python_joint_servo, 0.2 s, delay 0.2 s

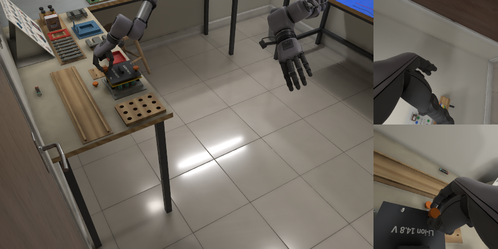R joints -20 21 86 -19 -53 81, 309 -494 900, 0 1 -100, 47 -88 -1, 19, tips 15 31 124, 22 65 126, 5 65 125, -12 42 56, -28 39 51. L joints -10 20 122 159 57 -169, 480 332 1119, 34 53 -78, -92 2 -39, 96, tips 15 12 123, 26 -105 124, 5 -106 125, -16 -106 122, -40 -102 103. Torso joints 698. Base. Camera 1427 305 1778, -68 -25 -69, -32 95 -2
right.servo_j([-0.347, 0.361, 1.503, -0.325, -0.932, 1.419])
right.gripper.move(0.019)
right.move_thumb(0.015, 0.031, 0.124)
right.move_index(0.022, 0.065, 0.126)
right.move_middle(0.005, 0.065, 0.125)
right.move_ring(-0.012, 0.042, 0.056)
right.move_little(-0.028, 0.039, 0.051)
left.servo_j([-0.174, 0.346, 2.133, 2.769, 0.988, -2.956])
left.gripper.move(0.096)
left.move_thumb(0.015, 0.012, 0.123)
left.move_index(0.026, -0.105, 0.124)
left.move_middle(0.005, -0.106, 0.125)
left.move_ring(-0.016, -0.106, 0.122)
left.move_little(-0.040, -0.102, 0.103)
torso.move(0.698)
base.move(0.000, 0.000, 0.000)

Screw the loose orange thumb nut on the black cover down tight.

right.servo_j([-0.059, 0.262, 1.291, -0.321, -1.519, 2.066])
right.gripper.move(0.004)
right.move_thumb(0.016, 0.039, 0.122)
right.move_index(0.022, 0.059, 0.125)
right.move_middle(0.005, 0.061, 0.124)
right.move_little(-0.027, 0.039, 0.051)
left.servo_j([-0.175, 0.347, 2.134, 2.770, 0.989, -2.955])
